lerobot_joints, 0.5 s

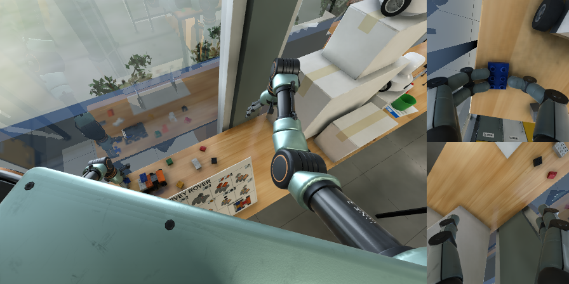R joints 43 -17 58 -12 -102 -81, 614 -90 334, 0 0 -100, 0 100 0, 126, tips 0 -75 146, 12 74 147, -12 74 147. L joints -5 33 46 45 -49 22, 263 544 7, 0 0 -100, -62 -79 0, 26, tips 0 23 129, 12 -20 130, -12 -20 130. Torso joints 924. Base. Camera 118 18 928, 47 11 -87, 24 -97 0
{"right_j1.pos": 43.3, "right_j2.pos": -16.6, "right_j3.pos": 58.2, "right_j4.pos": -12.3, "right_j5.pos": -102.4, "right_j6.pos": -81.1, "right_grip.pos": 100, "right_thumb_x.pos": 0.0, "right_thumb_y.pos": -74.9, "right_thumb_z.pos": 145.6, "right_index_x.pos": 11.5, "right_index_y.pos": 73.6, "right_index_z.pos": 146.7, "right_middle_x.pos": -11.5, "right_middle_y.pos": 73.6, "right_middle_z.pos": 146.7, "left_j1.pos": -5.3, "left_j2.pos": 32.9, "left_j3.pos": 45.9, "left_j4.pos": 45.0, "left_j5.pos": -49.5, "left_j6.pos": 22.3, "left_grip.pos": 21, "left_thumb_x.pos": 0.0, "left_thumb_y.pos": 23.3, "left_thumb_z.pos": 129.4, "left_index_x.pos": 11.5, "left_index_y.pos": -19.9, "left_index_z.pos": 130.4, "left_middle_x.pos": -11.5, "left_middle_y.pos": -19.9, "left_middle_z.pos": 130.3, "t1.pos": 924.3, "forward.pos": 0.0, "left.pos": 0.0, "turn_left.pos": 0.0}

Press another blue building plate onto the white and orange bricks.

{"right_j1.pos": 43.3, "right_j2.pos": -16.6, "right_j3.pos": 58.1, "right_j4.pos": -12.3, "right_j5.pos": -102.4, "right_j6.pos": -81.1, "right_grip.pos": 100, "right_thumb_x.pos": 0.0, "right_thumb_y.pos": -74.9, "right_thumb_z.pos": 145.6, "right_index_x.pos": 11.5, "right_index_y.pos": 73.6, "right_index_z.pos": 146.8, "right_middle_x.pos": -11.5, "right_middle_y.pos": 73.6, "right_middle_z.pos": 146.8, "left_j1.pos": -5.2, "left_j2.pos": 32.9, "left_j3.pos": 45.8, "left_j4.pos": 45.0, "left_j5.pos": -49.5, "left_j6.pos": 22.3, "left_grip.pos": 3, "left_thumb_x.pos": 0.0, "left_thumb_y.pos": 18.5, "left_thumb_z.pos": 129.1, "left_index_x.pos": 11.5, "left_index_y.pos": -13.0, "left_index_z.pos": 130.1, "left_middle_x.pos": -11.5, "left_middle_y.pos": -13.0, "left_middle_z.pos": 130.0, "t1.pos": 924.3, "forward.pos": 0.0, "left.pos": 0.0, "turn_left.pos": 0.0}
